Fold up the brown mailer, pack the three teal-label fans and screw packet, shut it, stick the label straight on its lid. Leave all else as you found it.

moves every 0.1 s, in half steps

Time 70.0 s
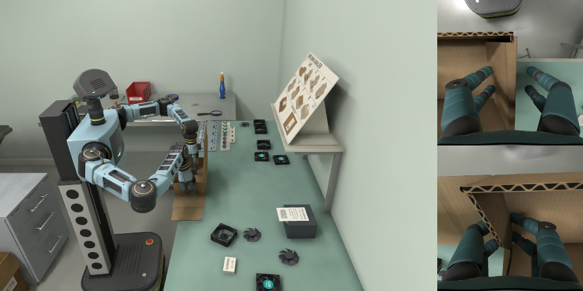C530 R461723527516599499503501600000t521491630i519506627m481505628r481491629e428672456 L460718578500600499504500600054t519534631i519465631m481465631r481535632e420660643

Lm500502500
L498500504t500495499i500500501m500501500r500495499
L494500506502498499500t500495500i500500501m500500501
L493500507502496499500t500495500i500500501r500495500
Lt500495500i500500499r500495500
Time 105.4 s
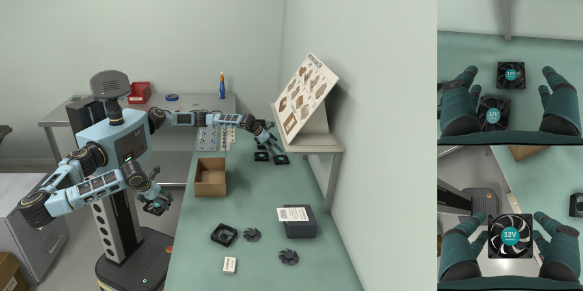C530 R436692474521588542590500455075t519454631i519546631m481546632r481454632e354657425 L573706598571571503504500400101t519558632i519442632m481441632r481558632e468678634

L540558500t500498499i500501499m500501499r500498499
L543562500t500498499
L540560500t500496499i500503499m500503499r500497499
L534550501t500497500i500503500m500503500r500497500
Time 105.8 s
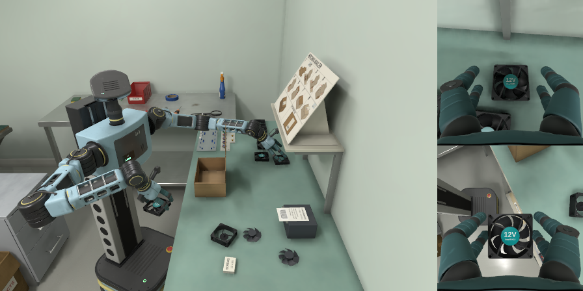C530 R437692474521588542590500455075t519454631i519546631m481546632r481454632e354657425 L580716598570571503504500400098t519557631i519443631m481443631r481556631e471681627

L527540501t500495501i500507501m500507501r500492501
Lt500483501i500525501m500525501r500475501
L507510500t500496501i500506501m500506501r500494501
Lt500504499i500495499m500495499r500507499
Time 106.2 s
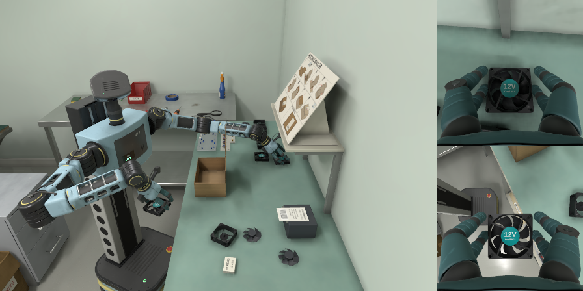C530 R437692474521588542590500455075t519454631i519546631m481546632r481454632e354657425 L584721598571571503504500400071t519545632i519458633m481453633r481546632e473682623

Li500488498m500491498r500510498
hold
L497498499m500497499r500503499
Lt500493500i500506500m500513501r500486501
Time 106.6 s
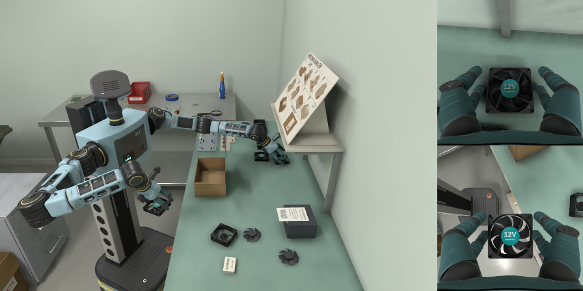C530 R437692474521588542590500455075t519454631i519546631m481546632r481454632e354657425 L584721598571571503504500400091t519553631i519447631m481445631r481555631e473682623

hold
Li500507500m500513501r500487501
Lm500511500r500489500
Lm500515500r500485500
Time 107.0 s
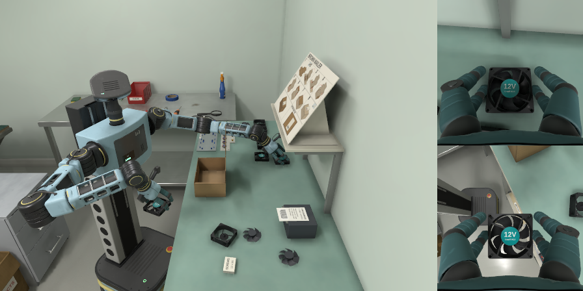C530 R437692474521588542590500455075t519454631i519546631m481546632r481454632e354657425 L584721598571571503504500400076t519546631i519454631m481454632r481545632e473682623

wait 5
L498486501
L494472502
L477446501
L455428501
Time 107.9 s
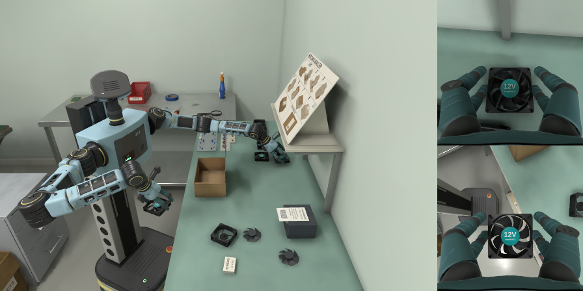C530 R437692474521588542590500455075t519454631i519546631m481546632r481454632e354657425 L583718598571571503504500400076t519546631i519454631m481454632r481545632e473681624

L426414503501504502500
L400410511502510503500
L379422532505526511500
L367438552509540518500
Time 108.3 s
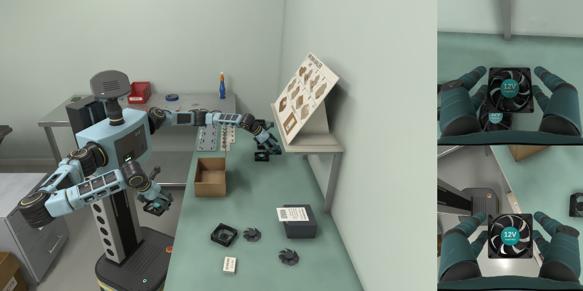C530 R437692474521588542590500455075t519454631i519546631m481546632r481454632e354657425 L570704600570571501500501400076t519546631i519454631m481454632r481545632e466676639

L362452567513550523500
L360456571514554524500
L360456571512556526500
L359458569512556526500
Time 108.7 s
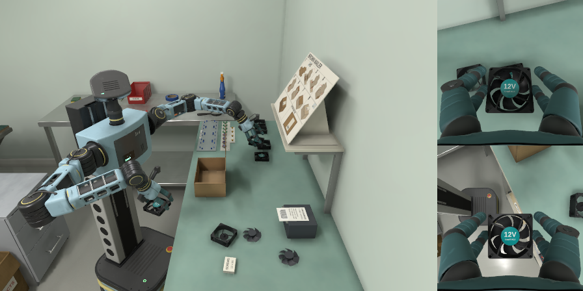C530 R437692474521588542590500456075t519454631i519546631m481546632r481454632e354657425 L547697610559580488471507404076t519546631i519454631m481454632r481545632e449658657

L356464561508558523500
L351470550505558518500e379406527
L348480535501558516500
L342490522500560514500
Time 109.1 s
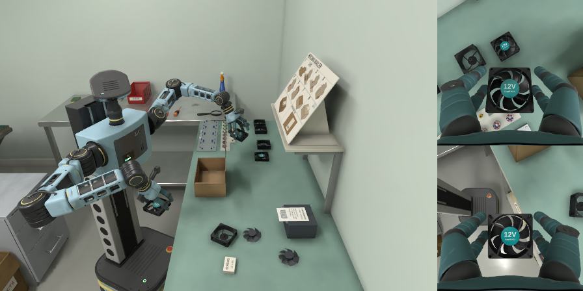C530 R437692474521588542590500455075t519454631i519546631m481546632r481454632e354657425 L524692618545586475442507419076t519546631i519454631m481454632r481545632e429639663

L340496512499560517500
L340498507498560516500
L339498506497560514500
L342498501492562510500
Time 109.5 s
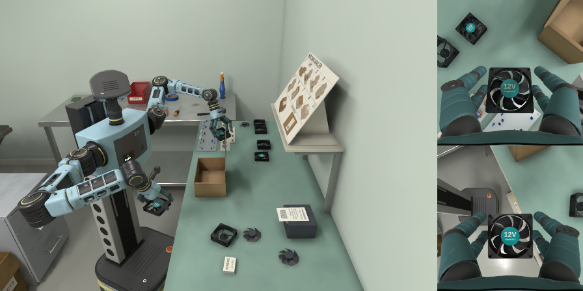C530 R437692474521588542590500456075t519454631i519546631m481546632r481454632e355657425 L498692620528589463418502442076t519546631i519454631m481454632r481545632e410637664

L362500476489562509500
L388500442488562508500
L419500402488562508500
L445500373487560506500
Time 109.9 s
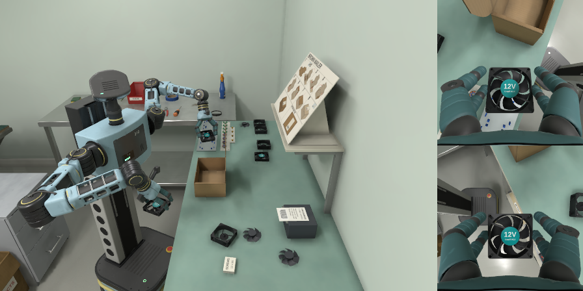C530 R436692474521588542590500455075t519454631i519546631m481546632r481454632e355657425 L478692612510587452404496473076t519546631i519454631m481454632r481545632e400640664

L459500354483560504500
L464500347481558503500
L464500344477558501500
L466500343473556499500
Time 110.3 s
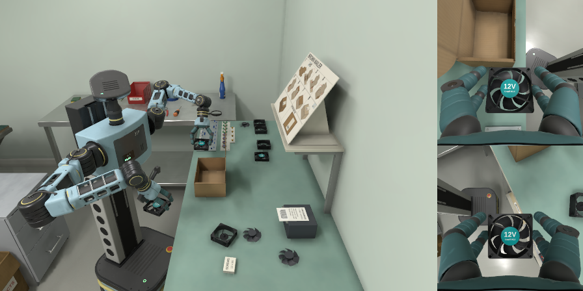C530 R437692474521588542590500455075t519454631i519546631m481546632r481454632e355657425 L472692588492582444400494506076t519546631i519454631m481454632r481545632e416644666

L466498343472556497500
L470500345472552497500
L488502350474534498500
L514508357480508499500
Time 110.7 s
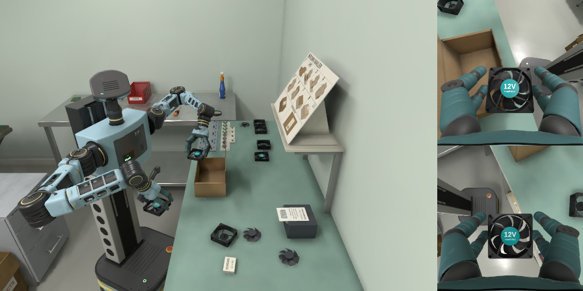C530 R437692474521588542590500455075t519454631i519546631m481546632r481454632e354657425 L467692563475574438406498534076t519546631i519454631m481454632r481545632e439653662

L546514367487474499500
L570518377493450497500
L573516397496444498500
L564512419496450498500
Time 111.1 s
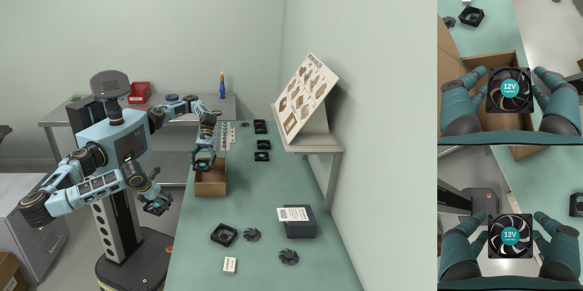C530 R437692474521588542590500455075t519454631i519546631m481546632r481454632e354657425 L477695543488572431401499517076t519546631i519454631m481454632r481545632e456662652

L541506449496466498500
hold
hold
hold
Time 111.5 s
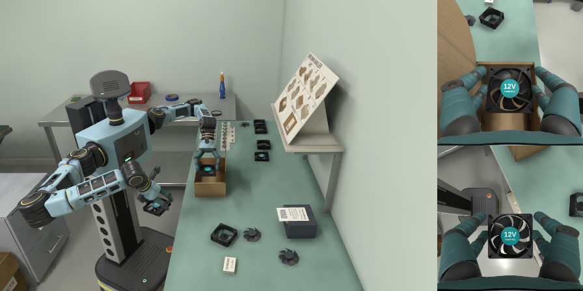C530 R437692474521588542590500455075t519454631i519546631m481546632r481454632e354657425 L482696536498571430400500503076t519546631i519454631m481454632r481545632e460665648

hold
hold
L507510500
L513524498
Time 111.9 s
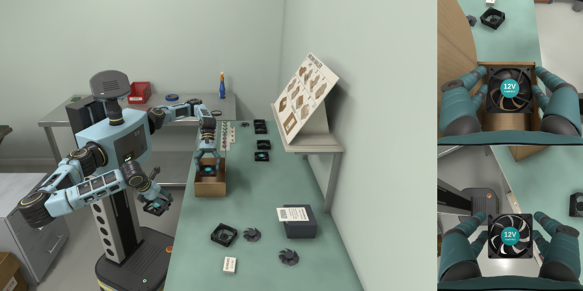C530 R436692474521588542590500455075t519454631i519546631m481546632r481454632e354657425 L483697536499571429400500502076t519546631i519454631m481454632r481545632e460665648

L518546498
L518566498
L513584498500498500500
L504594499e503518493
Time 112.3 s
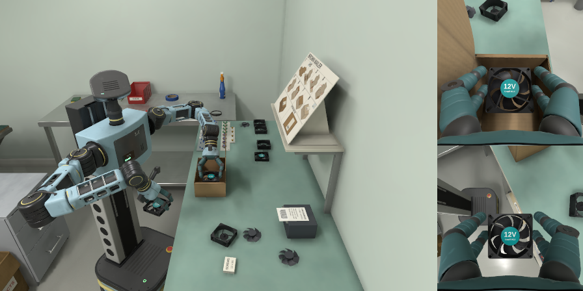C530 R437692474521588542590500455075t519454631i519546631m481546632r481454632e354657425 L486708536498571429400500502076t519546631i519454631m481454632r481545632e461668647

L500582500
L497564502
L498542504
L498530504
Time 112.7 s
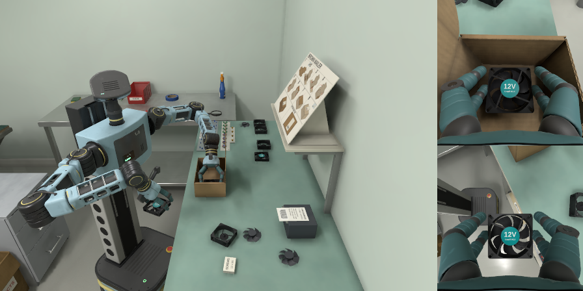C530 R437692474521588542590500455075t519454631i519546631m481546632r481454632e354657425 L486718536499571429400500502076t519546631i519454631m481454632r481545632e461670646

L498516501
hold
hold
L498500501
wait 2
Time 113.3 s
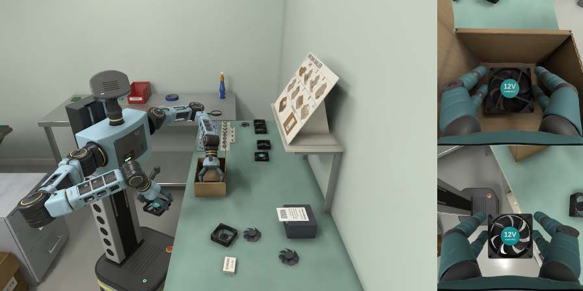C530 R437692474521588542590500455075t519454631i519546631m481546632r481454632e354657425 L486720536499571429400500502076t519546631i519454631m481454632r481545632e461671646

Lm500507500r500493500
Lm500500501r500499500
Lt500502500i500498500m500498500r500502500
Lt500505500i500495500m500496500r500504500
Lt500509500i500491500m500492500r500509500
Li500492500m500492500r500509500
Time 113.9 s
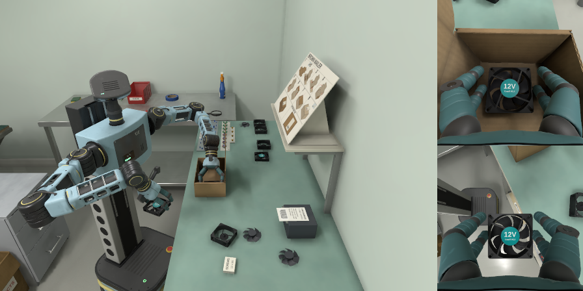C530 R437692474521588542590500455075t519454631i519546631m481546632r481454632e354657425 L486720536499571429400500502088t519553631i519448631m481448632r481551632e461670646

Lm500495499r500506499
hold
L498492501
L498478501
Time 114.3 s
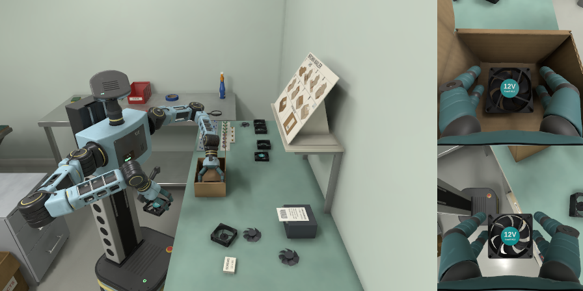C530 R437692474521588542590500455075t519454631i519546631m481546632r481454632e354657425 L486720536499571429400500501094t519555631i519445631m481445631r481555631e461670646

L498450501
L498416501
L498392508500498500500
L495380522501496502500
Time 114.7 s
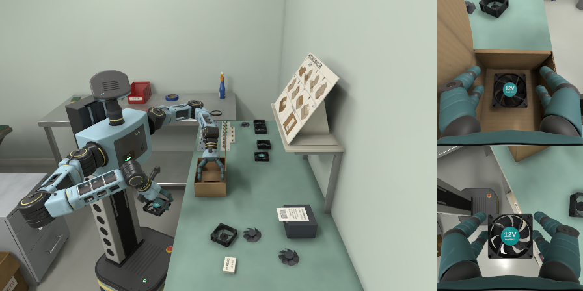C530 R437692474521588542590500455075t519454631i519546631m481546632r481454632e354657425 L486706536499571429400500501094t519555631i519445631m481444631r481555631e461668647

L493398555504488502500
L488434599509476506500
L485466637512468507500
L481486656513462508500
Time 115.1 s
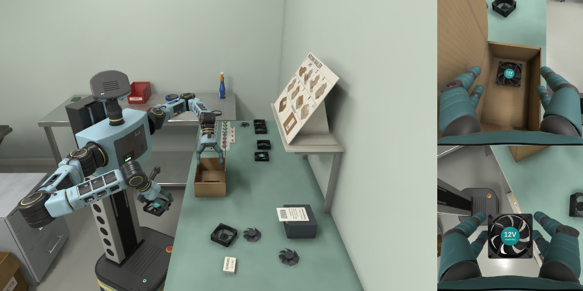C530 R437692474521588542590500456075t519454631i519546631m481546632r481454632e354657425 L485696552507574433401498488094t519555631i519445631m481444631r481555631e450659656

L479494665514460510500e334426568
L479496665515460512500e329440550
L482496665515460512500e330448528
L482496665515460509500e335460511
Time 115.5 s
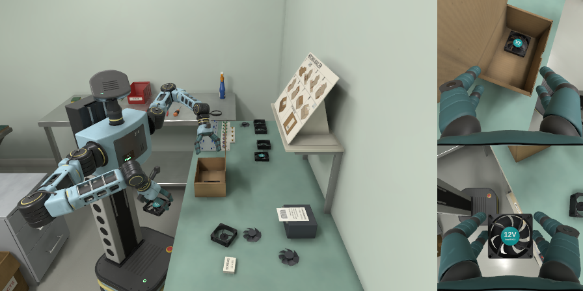C530 R436692474521588542590500455075t519454631i519546631m481546632r481454632e354657425 L482695579517579441406494465094t519555631i519445631m481444631r481555631e423648666

L482496665514460507500e341470495
L480496666512458507500e348482483
L482498665509458506500
L489498661508456504500
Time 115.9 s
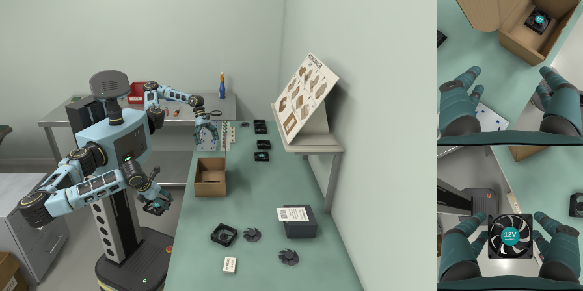C530 R436692474521588542590500455075t519454631i519546631m481546632r481454632e355657425 L479694606527583451417494445094t519555631i519445631m481444631r481555631e397644664

L521498630508456502500
L573498581508456502500
L622500537509456503500
L654502509509456503500
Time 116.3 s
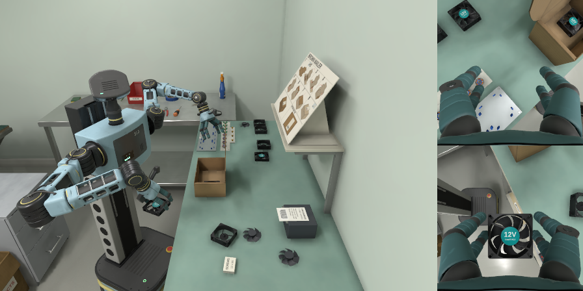C530 R436692474521588542590500455075t519454631i519546631m481546632r481454632e354657425 L491694619535585462433495426094t519555631i519445631m481444631r481555631e396641663

L666502498507456500500
L668500493505456497500
L660498485503456493500e647530494
L653496474501454490500
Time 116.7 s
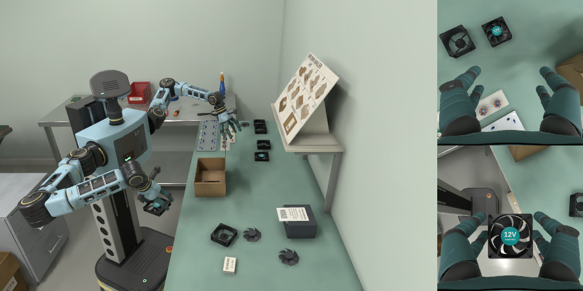C530 R437692474521588542590500455075t519454631i519546631m481546632r481454632e354657425 L518694618543587474452497412094t519555631i519445631m481444631r481555631e422640664

L640492446501454490500
L622488412501454487500
L603496406501454487500
L591520431500454488500
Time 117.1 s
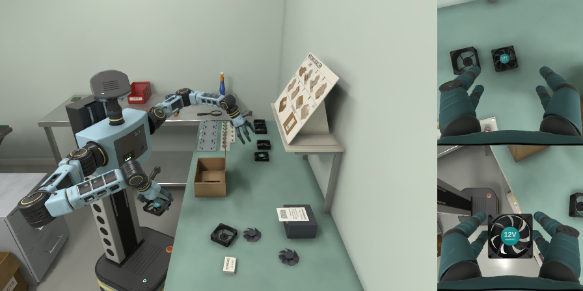C530 R437692474521588542589500455075t519454631i519546631m481546632r481454632e354657425 L538693606552585486475500403094t519555631i519445631m481444631r481555631e445653659

L577542471500456488500
L561556505499464491500
L539552520500474493500
L521534517
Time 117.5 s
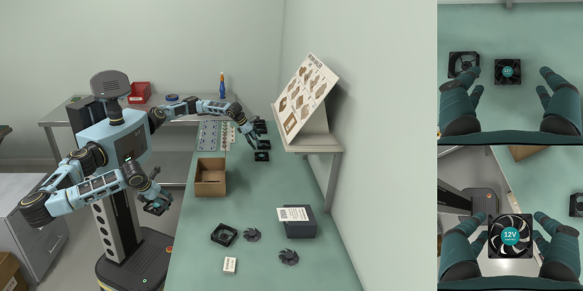C530 R437692474521588542590500455075t519454631i519546631m481546632r481454632e354657425 L548701607556582496494499400094t519555631i519445631m481444631r481555631e455664653

hold
hold
hold
hold
L506516501t500499500i500501500m500501500r500498500
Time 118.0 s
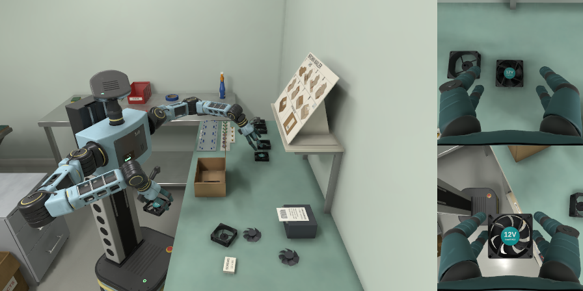C530 R437692474521588542590500455075t519454631i519546631m481546632r481454632e354657425 L549702607557582497495500400094t519555631i519445631m481444631r481555631e455664653

L516534502t500495501i500507501m500507501r500492501
L526554502t500499500i500501500m500501500r500499500
L533566502
L534570501
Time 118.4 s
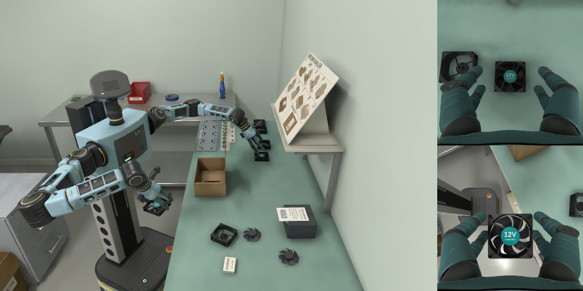C530 R437692474521588542590500455075t519454631i519546631m481546632r481454632e354657425 L553709607557582497495500400090t519553631i519447632m481447631r481552631e457668651

L533570500
L528558498
L521544498
L512526500
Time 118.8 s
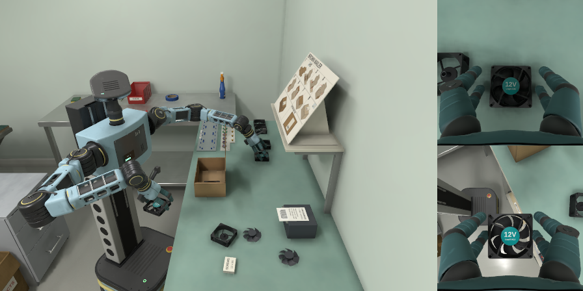C530 R437692474521588542590500455075t519454631i519546631m481546632r481454632e354657425 L558720607557582497495500400092t519554631i519446631m481446631r481554631e460673647

hold
L500504500
hold
hold
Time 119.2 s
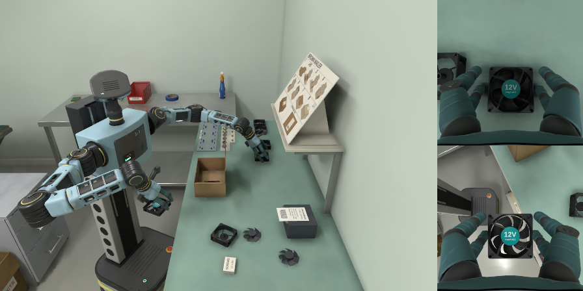C530 R437692474521588542590500455075t519454631i519546631m481546632r481454632e354657425 L559722607557582497495500400092t519554631i519446631m481446631r481554631e460674646

hold
Lt500492500i500507500m500512501r500487501
Lm500513501r500486501
Lm500512501r500487501
Li500504500m500511500r500487500
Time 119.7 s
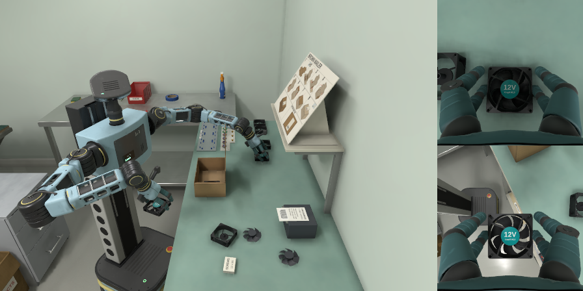C530 R437692474521588542590500455075t519454631i519546631m481546632r481454632e354657425 L559722607557582497495500400079t519547631i519452631m481453632r481546632e460674646

Lm500515500r500485500
hold
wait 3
L498484501
L496468501
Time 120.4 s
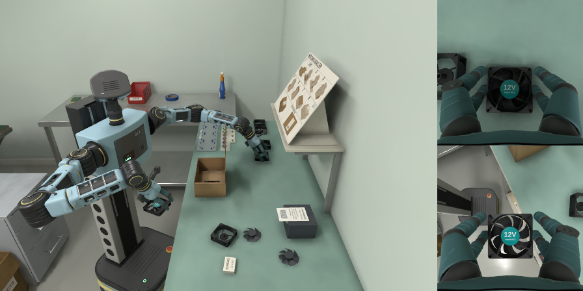C530 R437692474521588542590500455075t519454631i519546631m481546632r481454632e354657425 L559721607557582497495500400076t519546631i519454631m481454632r481545632e460674646

L481442500
L459420503500502500500
L431404507501508502500
L405400512503516505500
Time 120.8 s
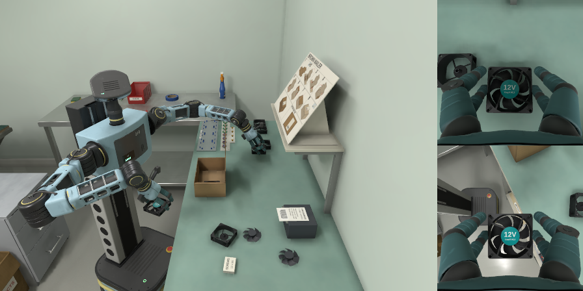C530 R437692474521588542590500455075t519454631i519546631m481546632r481454632e354657425 L552708608557582496493500400076t519546631i519454631m481454632r481545632e457668650

L378420523508534512500
L359442530512552518500e398380560
L347462536514564522500e388382548
L342470537514570524500
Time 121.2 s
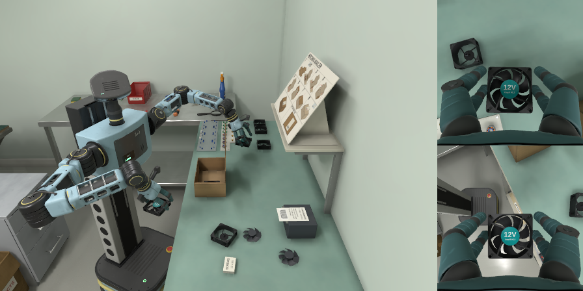C530 R437692474521588542590500456075t519454631i519546631m481546632r481454632e354657425 L530699612548587488466505406076t519546631i519454631m481454632r481545632e442650660

L342470540510572522500
L340472541506574520500
L340472541505576518500
L343472534501576516500
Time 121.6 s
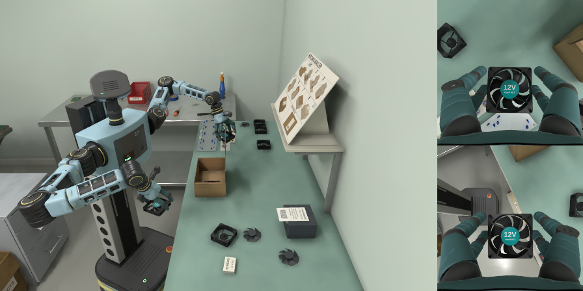C530 R437692474521588542590500456075t519454631i519546631m481546632r481454632e354657425 L504695618531592476431505428076t519546631i519454631m481454632r481545632e420637664

L360476506498578516500
L379482469494578513500
L407490420492578510500
L427496383491578508500
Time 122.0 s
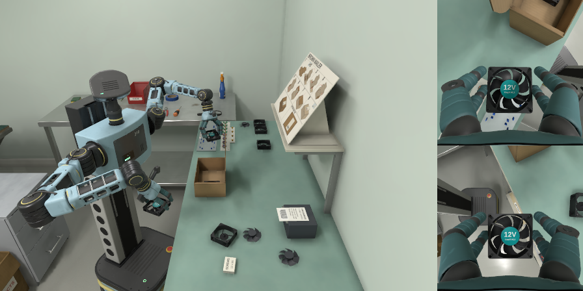C530 R436692474521588542590500455075t519454631i519546631m481546632r481454632e355657425 L485692612513593464407499463076t519546631i519454631m481454632r481545632e408638664

L441498359488578508500
L446500349484576505500
L446500346481574503500
L446500346477574501500
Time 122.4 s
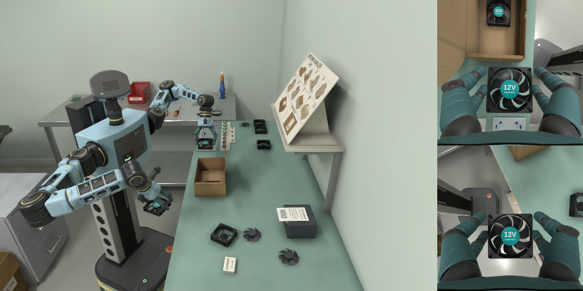C530 R437692474521588542590500455075t519454631i519546631m481546632r481454632e355657425 L476692588494590456400495504076t519546631i519454631m481454632r481545632e422643665

L446498346473574499500
L453500344471568500500
L480504346477536498500
L511510349484500498500
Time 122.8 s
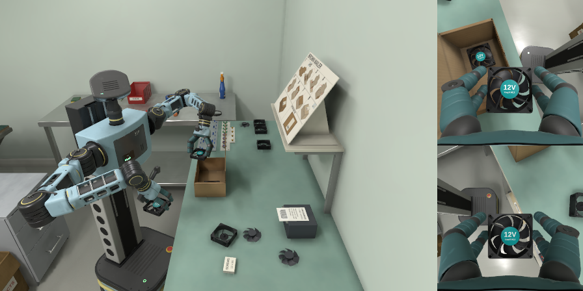C530 R437692474521588542590500455075t519454631i519546631m481546632r481454632e354657425 L471693563479584449407498536076t519546631i519454631m481454632r481545632e444654660

L541514351489466498500
L557516357493448497500e604566410
L554514375496446498500e586548412
L545510401496454498500e563534425
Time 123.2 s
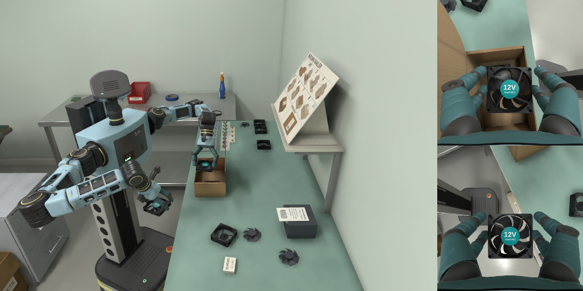C530 R437692474521588542590500455075t519454631i519546631m481546632r481454632e354657425 L480695541493583444401499512076t519546631i519454631m481454632r481545632e462666646

L527506439497470499500
hold
L503500491
hold
